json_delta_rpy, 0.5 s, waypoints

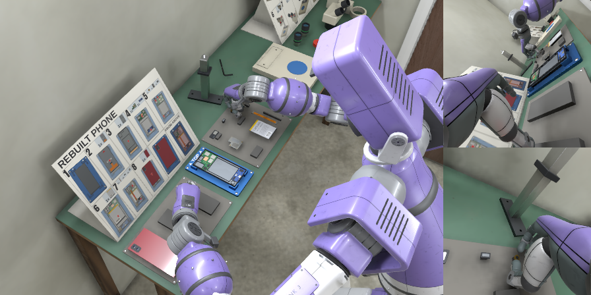R 606 -214 6, 2 -1 -100, 89 -46 3, 8, tips 18 30 106, 18 63 107, 6 43 74, -10 40 66. L 520 193 58, 47 -27 -84, -31 84 -44, 55, tips 15 1 125, 15 -94 126, 6 -44 74, -10 -40 66. Base. Camera 87 708 1159, 32 -52 -79, -85 -53 0

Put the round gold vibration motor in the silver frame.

{"right": {"position": {"x": -0.2, "y": -0.2, "z": 0.2}, "grip": 0.00, "thumb": {"thumb_x": 0.0, "thumb_y": 5.0, "thumb_z": 0.0}, "index": {"index_x": 1.0, "index_y": -7.6, "index_z": 0.1}, "middle": {"middle_x": 0.0, "middle_y": 0.0, "middle_z": 0.1}, "ring": {"ring_x": 0.0, "ring_y": 0.1, "ring_z": -0.4}}, "left": {"position": {"x": 0.0, "y": 0.1, "z": -0.1}, "index": {"index_x": 0.0, "index_y": -0.1, "index_z": 0.0}, "middle": {"middle_x": 0.0, "middle_y": -0.1, "middle_z": -0.2}, "ring": {"ring_x": 0.0, "ring_y": 0.0, "ring_z": 0.1}}, "base": {"forward": 0.0, "left": -0.1, "turn_left": 0.0}}
